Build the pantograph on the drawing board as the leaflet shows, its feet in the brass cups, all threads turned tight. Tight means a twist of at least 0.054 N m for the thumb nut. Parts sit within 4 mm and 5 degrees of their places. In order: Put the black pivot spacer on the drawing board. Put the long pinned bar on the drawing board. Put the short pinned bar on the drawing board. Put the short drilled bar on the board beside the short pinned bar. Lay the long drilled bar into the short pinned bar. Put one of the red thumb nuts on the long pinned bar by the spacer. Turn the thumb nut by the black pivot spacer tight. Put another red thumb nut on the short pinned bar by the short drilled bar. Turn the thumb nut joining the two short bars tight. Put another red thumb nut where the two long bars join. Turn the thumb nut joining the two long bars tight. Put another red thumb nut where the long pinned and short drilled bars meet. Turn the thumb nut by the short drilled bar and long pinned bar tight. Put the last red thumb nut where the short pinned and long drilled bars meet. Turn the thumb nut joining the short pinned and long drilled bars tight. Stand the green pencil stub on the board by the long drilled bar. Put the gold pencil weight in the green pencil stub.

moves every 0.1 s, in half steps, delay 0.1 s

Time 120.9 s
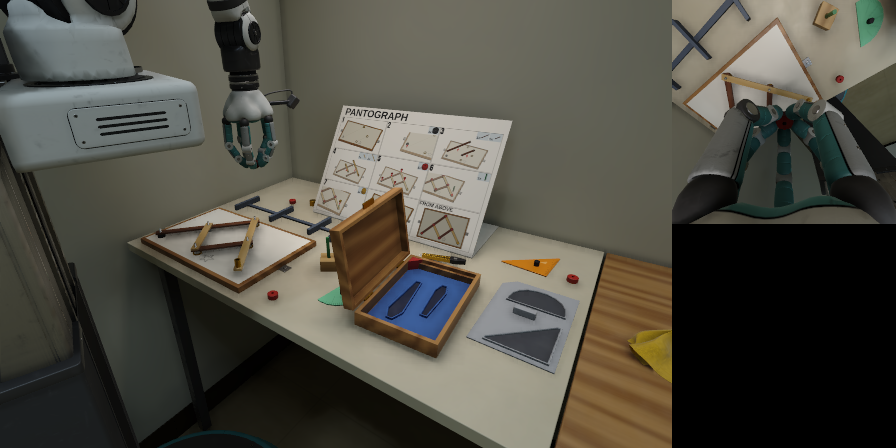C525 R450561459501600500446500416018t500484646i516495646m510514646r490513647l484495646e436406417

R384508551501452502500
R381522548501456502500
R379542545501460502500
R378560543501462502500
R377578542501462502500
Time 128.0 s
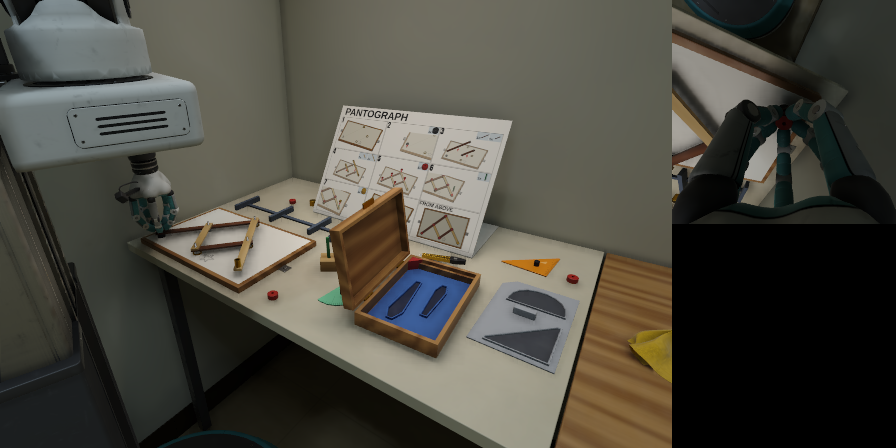C525 R379610482500600500471500596017t500484647i516495646m510514646r490513646l484495646e390449455

R499498498500602500500t500502499i498501499m499498499r502498499l501500499
R499498498500596500500t500499500i501500500m501500500r499500500l499500500
R499498498501560502500
R499498498501522502500t500499500m501500500r500500499
Rt500499500i501499500m501501500r500500499l499499500
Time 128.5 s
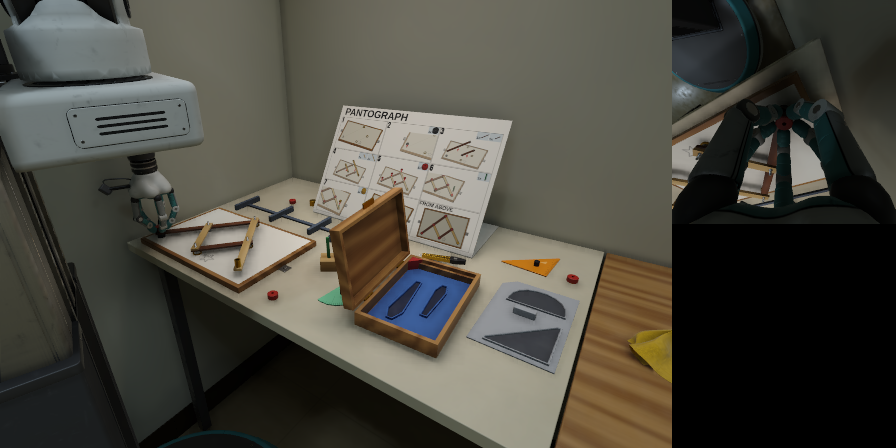C525 R379610482500600500551500586020t500483647i517495646m511515647r489515647l483495647e390449455

Rt500497500i503499500m502503500r498502500l497498500
R502498499500498500500t500497500r498502500l497498500
R502498499500470500500i501500500m501501500
R502498499500428500500t500498500i501500500r500501500
R502498499500404500500
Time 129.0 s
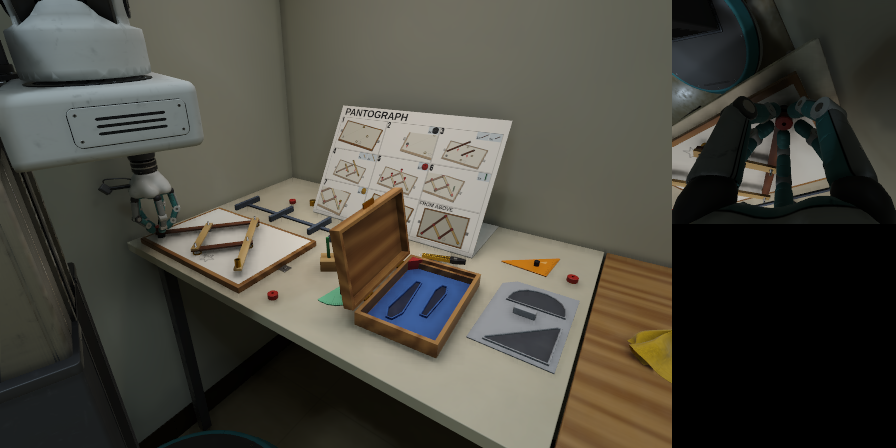C525 R379610482500600500545500589026t500480647i519494646m513518647r487517646l480493647e390449455

R502498499500398500500i501499501
R500500497500396500500
R500500497500396500500
R502498499500396500500
R502498499500396500500m500501500
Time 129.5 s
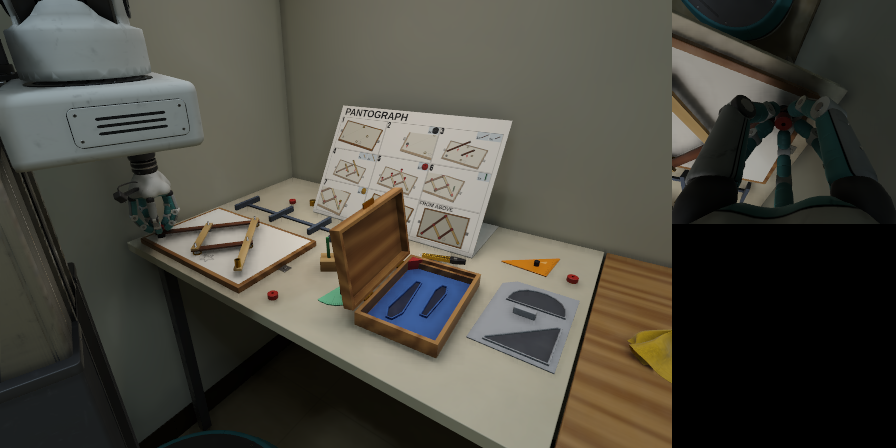C525 R379610482500600500455500589027t500478647i521493647m513517646r487518646l479493647e390449455

R502498499500396500500
R499498498500396500500
R499498498500398500500
R500498497500398500500
R502500499500396500500
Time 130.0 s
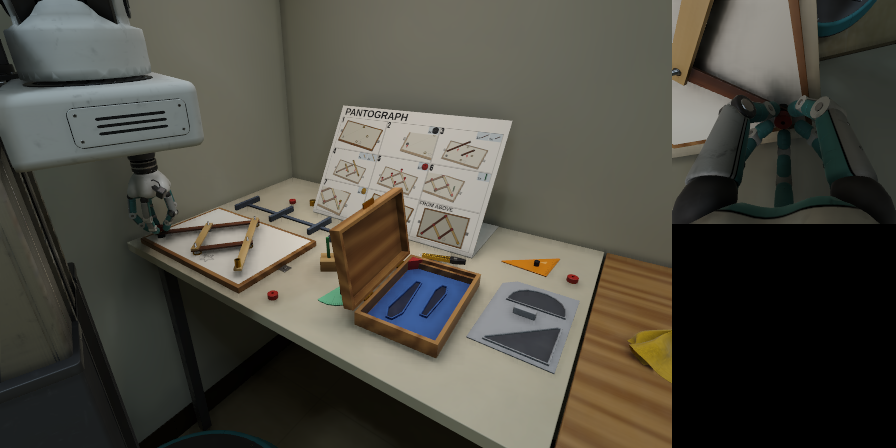C525 R379610482500600500401500514028t500478647i521493647m513518646r487518646l479493647e390449455

R502498499501396502500
R502498499501396502500
R502498499502398499500
R500500497502398499500
R500498497500396500500t500501500i499500500m500499500l501500500
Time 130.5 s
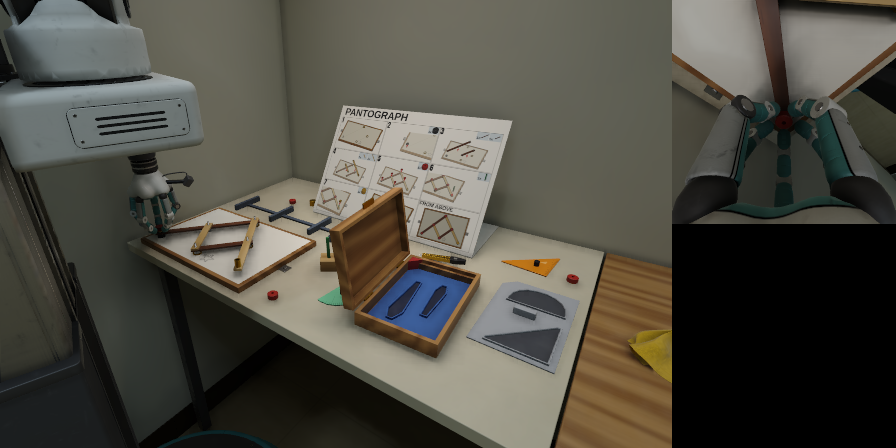C525 R379610482500600500432500427028t500478647i521493647m513518646r487518646l479493647e390449455

R502498499500396500500t500504500i496502500m498497500r502497500l504501500
R502498499500398500500t500505500i495502500m497496500r503496500l505502500
R500498497500428500500t500505500i495502500m497496500l505502500
R500498497500468500500t500501500i498501500m497496500r503496500l505502500
Rt500503499i496501498m499498499r501498499l503501499
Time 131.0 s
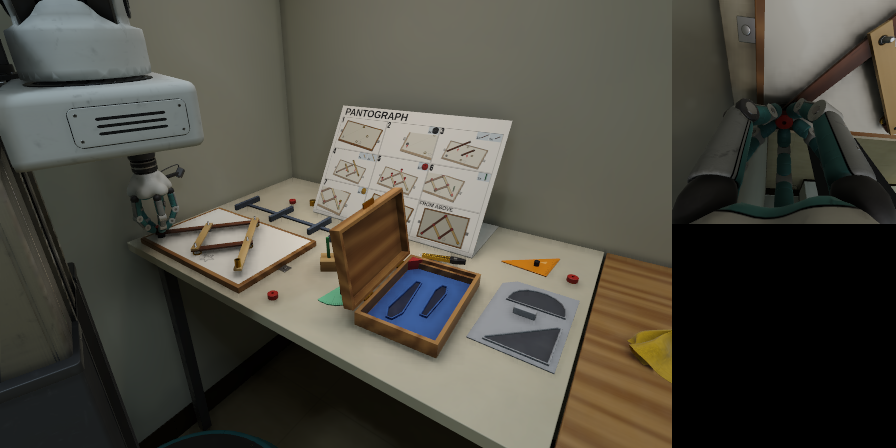C525 R379610482500600500513500401020t500482647i518495647m511515647r489515647l483495647e390449455

Rt500506496i491502495m496494496r504495496l507502495
R502500499500502500500t500506497m497495497r503496497l506502496
R502500499500532500500t500506497m496495496r503496497l507502496
R500500497501572502500t500505498i493501497m497496497l506501497
R500500497501596502500i493502496
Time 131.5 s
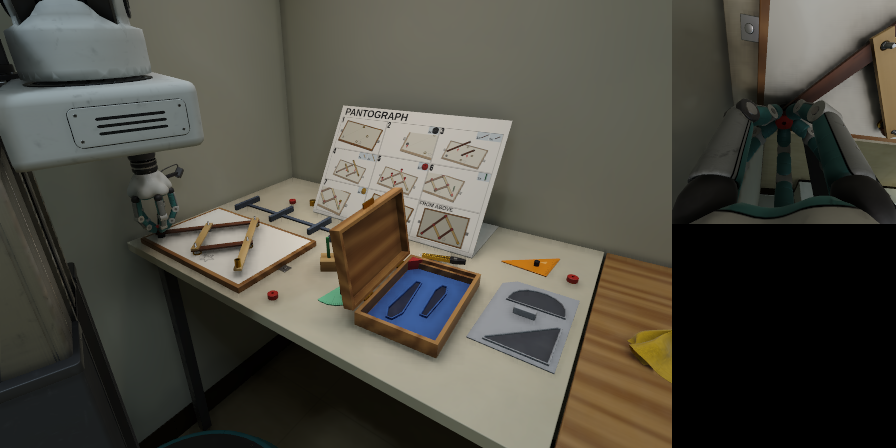C525 R379610482500600500507500400018t500483647i516495647m510514646r490513646l484495646e390450455

R500500497500604500500t500506497i492502496m497495497l507501496
R499500498500604500500i491502496m496494497r504495497l508502496
R500500497500604500500t500507496i491502495l509502495
R500500497500604500500r504494497
R500500497498602501500i491503495
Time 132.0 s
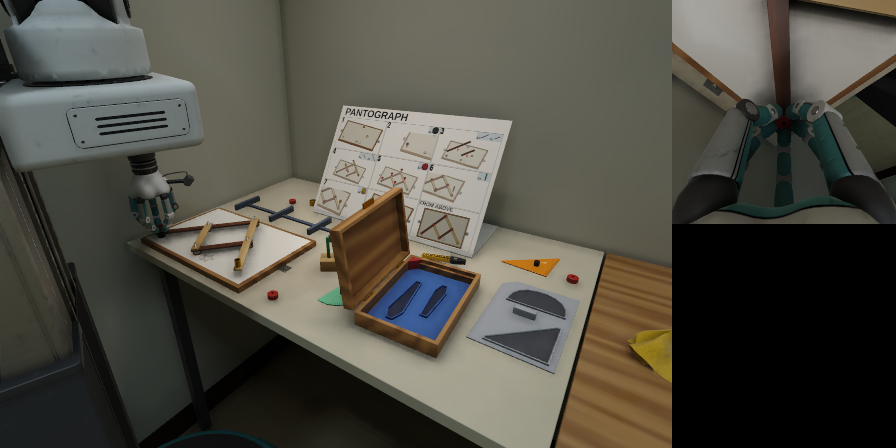C525 R379610482500600501424500435017t500483647i516495647m510513646r490513646l484495646e390450455

R500498497498602501500l509501496
R500500497500604500500
R500500497500604500500
R500498497500604500500
R500500497500604500500
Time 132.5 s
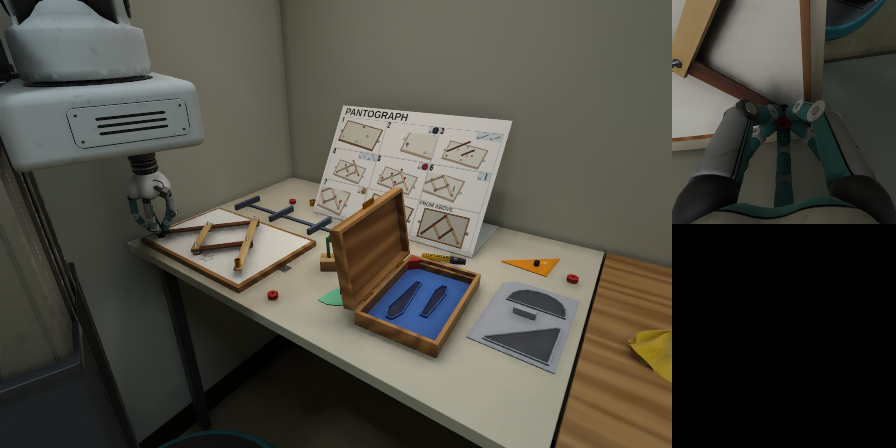C525 R379610482500600500403500525017t500483646i516495646m509513646r490513646l484495646e390450455

R500500497500604500500
R500498497500604500500
R500498497500602500500
R500500497500602500500
R500500497500604500500t500506497i492501496r504495496
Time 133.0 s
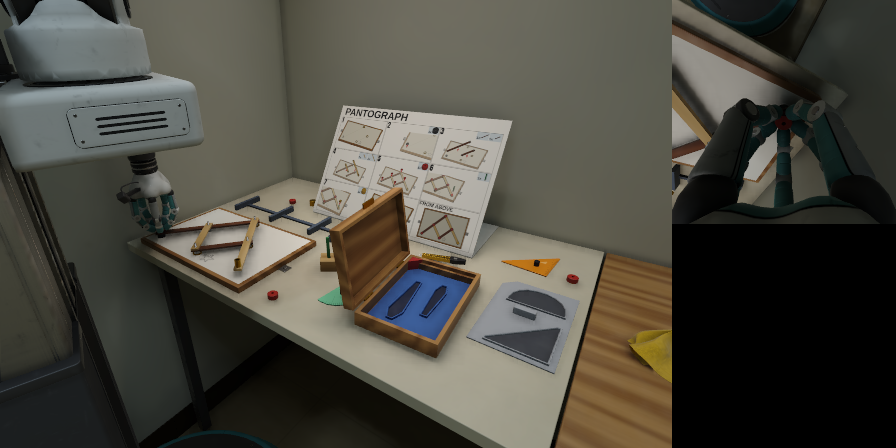C525 R379610482500600500465500594017t500483646i516495646m509514646r490513646l484495646e390450455

R500498497501604502500t500503499i496501498m499497498r502498498l504500498
R500498497501602502500t500499500i501500500m500501500r499500500l499500500
R499498498500574500500
R499500498500532500500t500499500m500501500r499500500l499499500
Rt500499500i501499500m501500500r499500500l499499500
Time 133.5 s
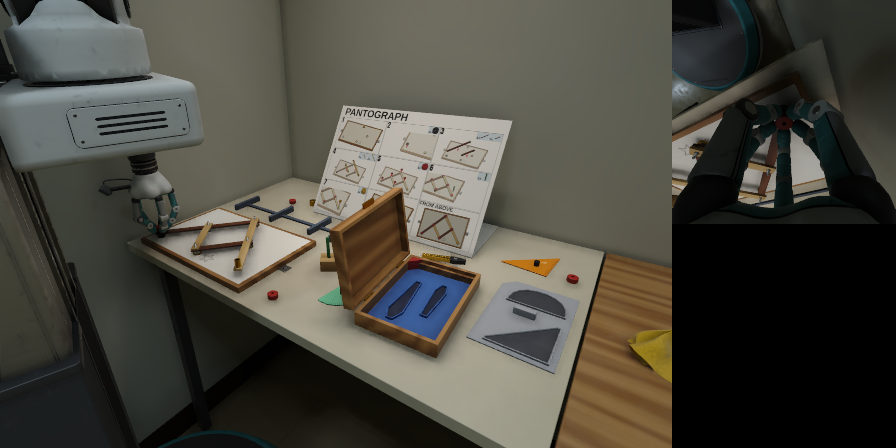C525 R379610482500600500550500587020t500482646i517495646m510515646r489515646l482495647e390450455

Rt500498500i502499500m502501500r499501500l498499500
Rt500497500i503499500m502502500r499502500l498499500
R502498499500478500500t500498500r499502500
R502496499500436500500
R502496499500406500500i501499500l499499500
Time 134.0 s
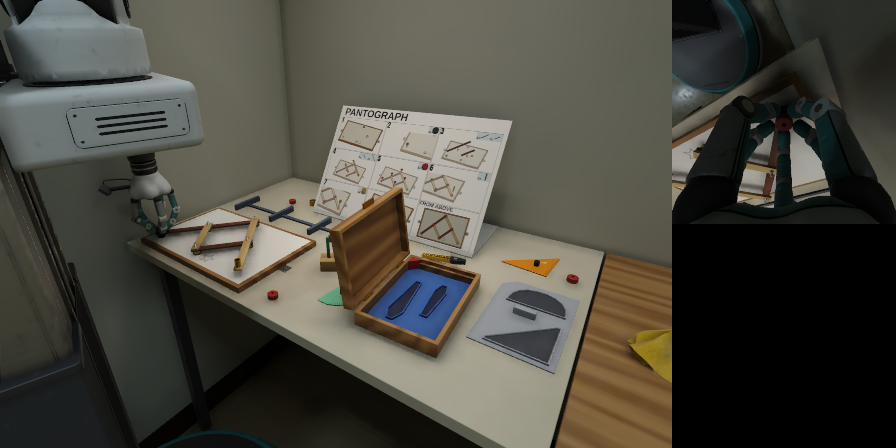C525 R379611482500600500547500588025t500479646i520494646m512517646r488516646l480494647e390450455

R500498497500398500500t500499500
R500498497500398500500m501500500
R500498500500396500500
R500498500500396500500
R502498499500396500500
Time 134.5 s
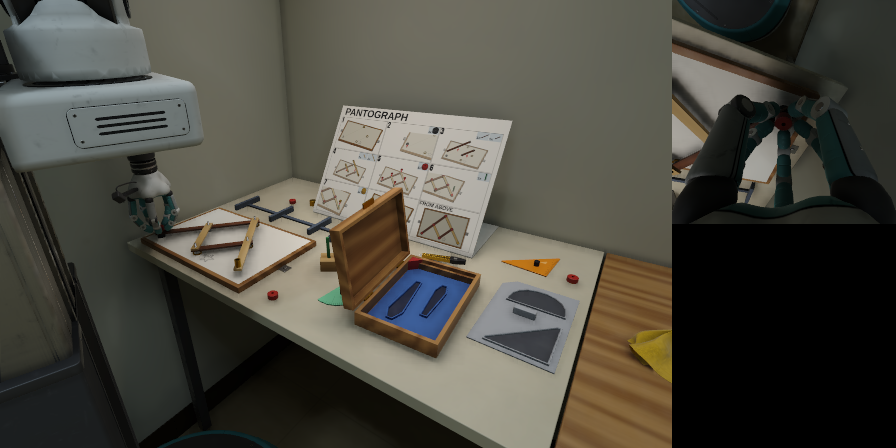C525 R379610482500600500459500591027t500478646i520494646m513517646r487517646l479493647e390449455

R502498499500396500500
R502498499500398500500
R500498497500398500500
R500498497500396500500
R500498497500396500500
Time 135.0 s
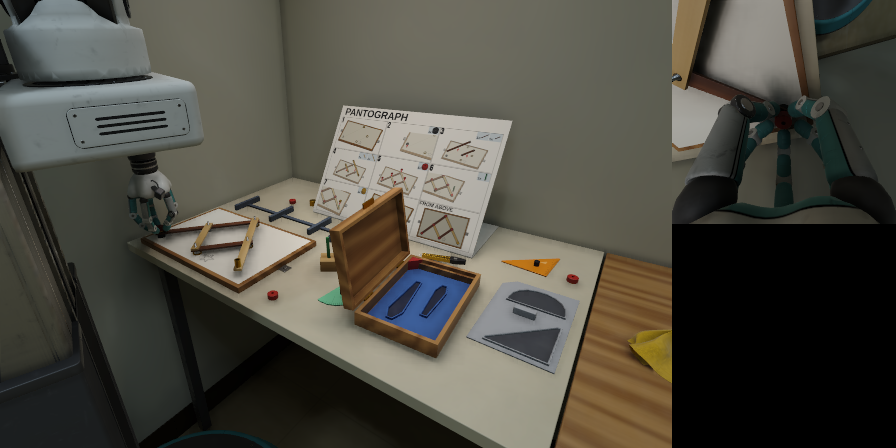C525 R379610482500600500402500518027t500478646i520494646m513517646r487517646l479493647e390449455

R502500499500396500500
R502500499500396500500
R502498499500396500500
R499498498500398500500
R499498498501398502500
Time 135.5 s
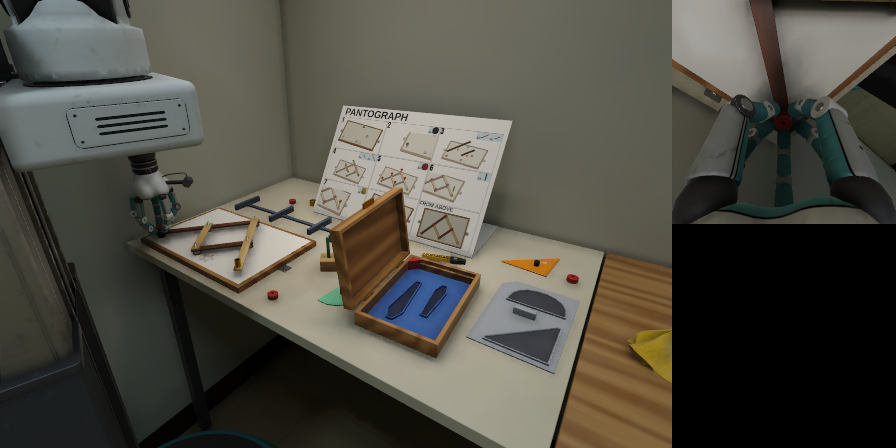C525 R379610482500600500429500429027t500478646i520494646m513517646r487517646l479493647e390450455

R502498499501396502500t500503500i497501500m498498500r502497500l504501500
R503498498502396499500t500505500i496501500m497496500r503496500l505502500
R502498499502420499500i496501500l505502500
R499498498500460500500t500505500i495501500m497496500r503496500l505502500
Rt500502499i497501499m498498499r502498499l503501498
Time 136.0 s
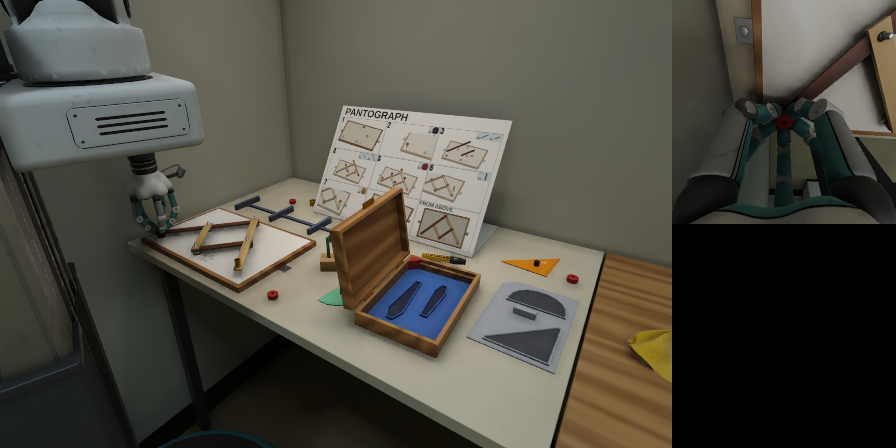C525 R379610482500600500511500401020t500482647i518494647m511515647r489514647l483494647e390449455

Rt500504497i493502496m495494496r504494496l507502496
Rt500506496i490503494m494492494r505493494l509503494
R502500499500524500500l508503495
R502500499500564500500i492503495m495493495r504494496
R500498497500594500500l508502496
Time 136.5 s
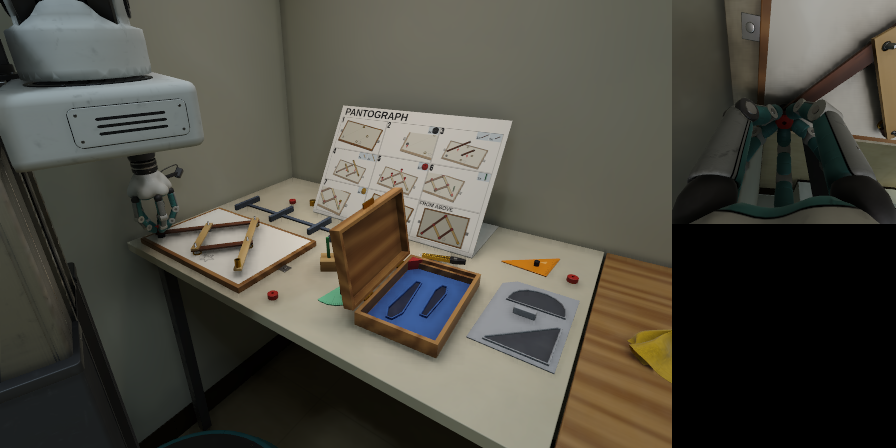C525 R379610482500600500509500400017t500483646i517494646m510514646r491513646l485495646e390450455

R500500497500604500500t500504497i493503496m496494496r504495497l507501496
R500500497500604500500t500505497i492503496m496493496r504494497l508502496
R500498497500602500500
R500498497500602500500
R500498497500604500500m495494496
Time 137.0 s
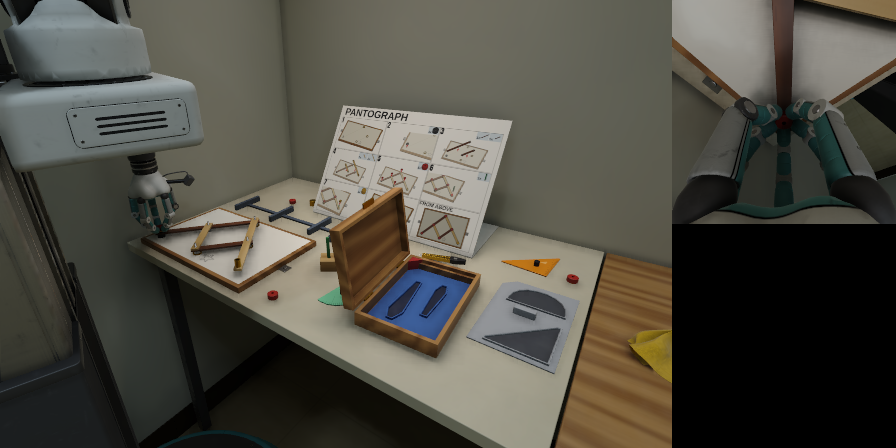C525 R379611482500600500427500432017t500483646i517494646m510513646r491513646l485495646e390450456

R500498497500604500500
R500498497500604500500
R500498497500604500500
R500498497500602500500
R500498497500602500500
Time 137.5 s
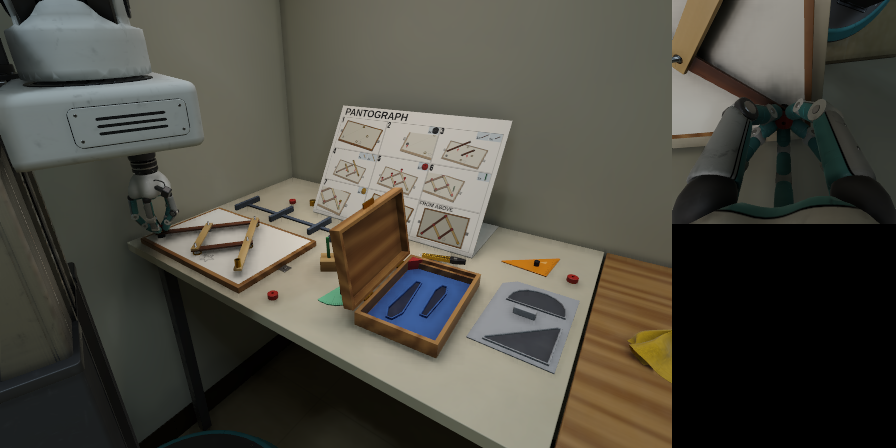C525 R379611482500600500402500522017t500483646i516494646m510513646r490513646l484495646e390450456

R500498497500604500500
R500498497500604500500
R499498496500604500500
R499498496500602500500
R500498497500602500500t500505498m497493496r505494496l509501496
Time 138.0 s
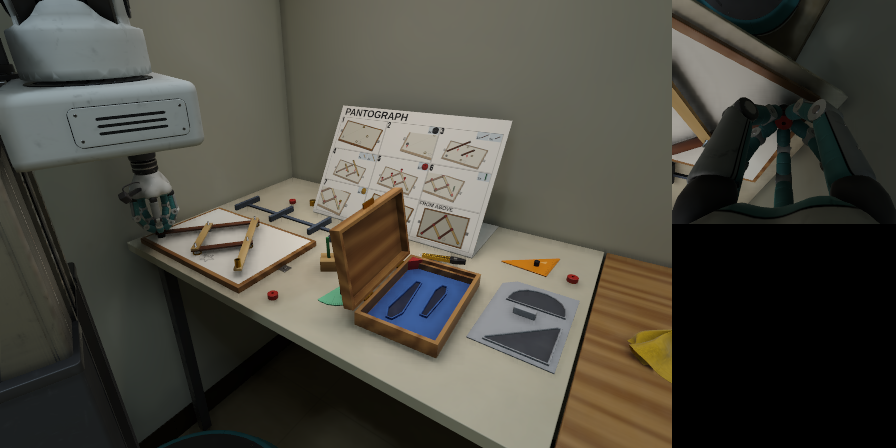C525 R379611482500600500462500593017t500483646i516495646m509514646r490513646l484495646e390450455

R500498497501604502500t500502499i496501498m498496498r503497498l504501498
R499498496501604502500t500499500i500499500m499500500r500499500l499500500
R498498497500580500500m500501500r499500500
R499498498500540500500t500499500i501500500r499500500
Rt500499500i501500500m501500500r499500500l500499500
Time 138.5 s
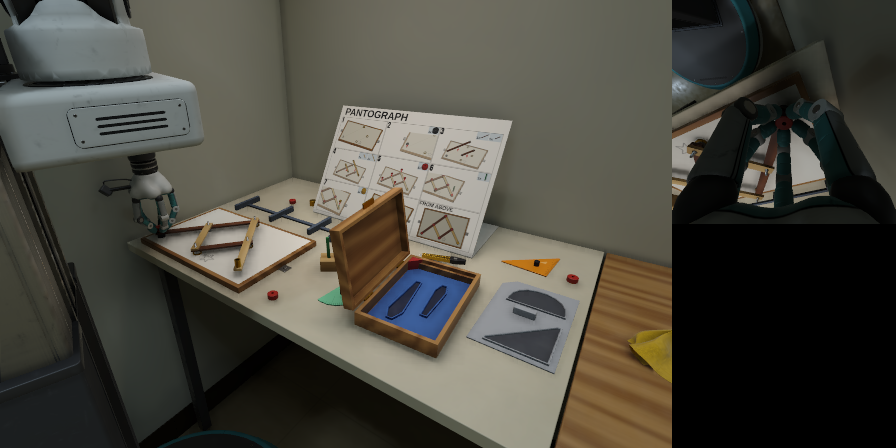C525 R379610482500600500549500587020t500482646i517494646m510515646r489514647l483495647e390450455

Rt500498500i502500500m501501500r499500500l499499500
Rm501501499r499501499
R500500497500476500500
R500498497500436500500
R502498499500406500500
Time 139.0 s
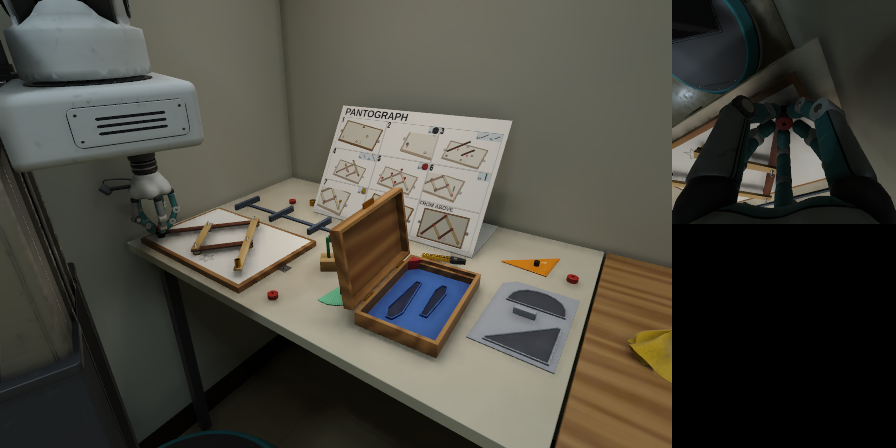C525 R379611482500600500547500588023t500480646i519494646m511516646r488516646l482494647e390450455

R500498500500398500500
R500498500500396500500r500501500l498499500
R502498499500396500500t500499500i501499500m501501501
R502498499500396500500
R500498497500398500500t500499501r499501501
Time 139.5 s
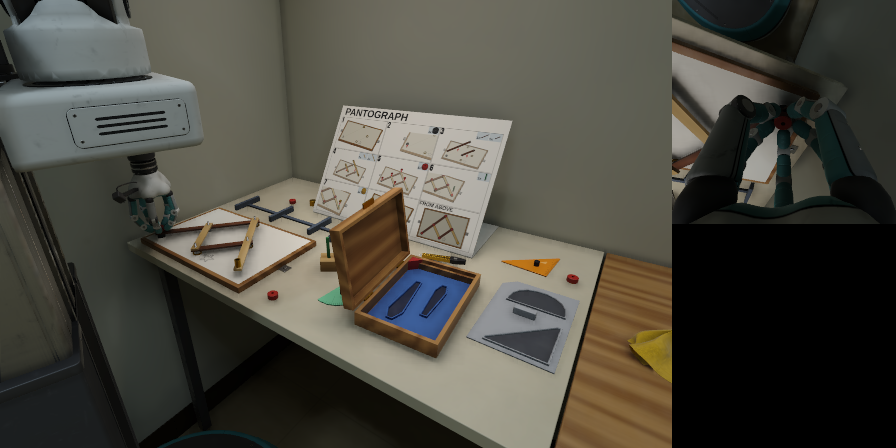C525 R379610482500600500458500591024t500480646i519494646m511516646r488516646l480494647e390450455

R500498497500398500500i501500501
R500500497500396500500
R502500499500396500500i501500500m501501500
R502498499500396500500
R502498499500396500500t500499500
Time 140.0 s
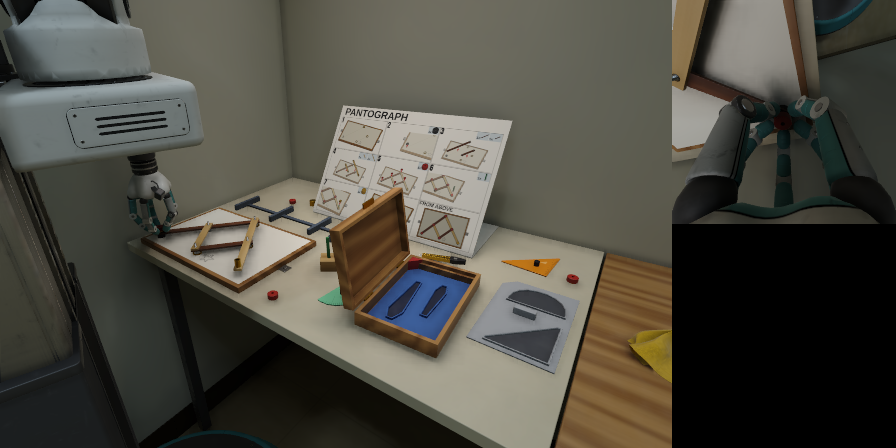C525 R379611482500600500402500518027t500479647i520493647m512517646r487517647l480493647e390450456

R500498497500396500500
R500498497500398500500
R502498499500398500500
R500498500501396502500
R502498499501396502500
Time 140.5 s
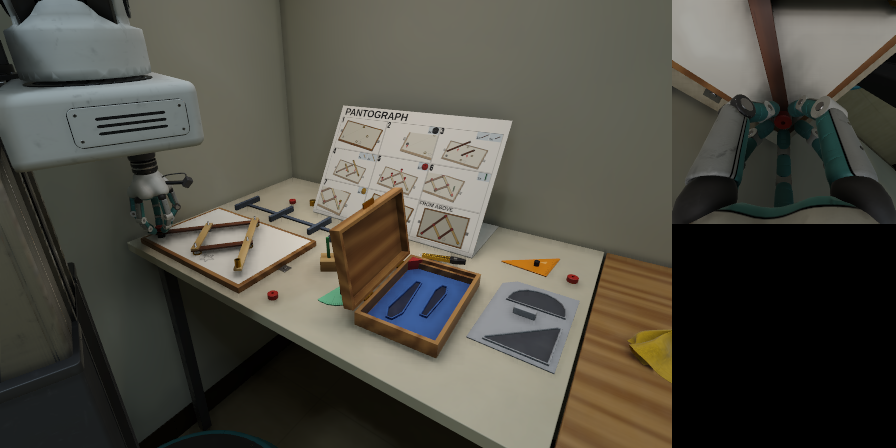C525 R379610482500600500429500430028t500478647i521493646m513518646r487517647l480493647e390450456

R502498499502396499500t500504500i497501500m499498500r503497500l504501500
R500500497502396499500t500505500i496501500m498496500r504496500l505502500
R499500498500420500500t500505500i496502500r504495500l505502500
R502498499500462500500t500505500i496502500m497496500l505501500
Rt500500499i500499500m497496500r502497499
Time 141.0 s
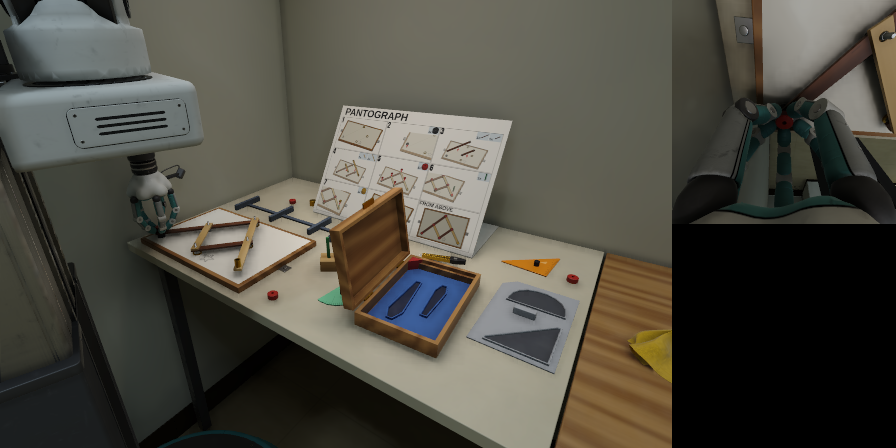C525 R379611482500600500511500401020t500482647i518494647m511515646r490514647l483495647e390450455

Rt500503498i497500498m498498498r503496497l504501497
Rt500506497i492502496m496495496r506492495l508503495
R502500499500522500500t500508496i490503495m495493495r507491494l510504494
R502500499500564500500
R500500497500594500500l510503495
